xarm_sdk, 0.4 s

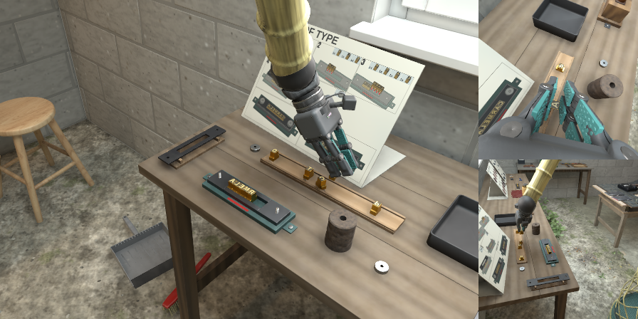R 836 -483 862, 11 -54 -83, -99 -9 -7, 15. Base. Camera 150 -764 1416, 62 50 -61, 63 -77 0
arm.set_servo_cartesian([835.8, -483.4, 861.6, -175.1, -33.4, -87.6])
arm.set_gripper_position(113)
base.move(0.0, 0.0, 0.0)

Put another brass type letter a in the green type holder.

arm.set_servo_cartesian([752.2, -416.6, 868.5, -172.9, -31.9, -90.9])
arm.set_gripper_position(1)
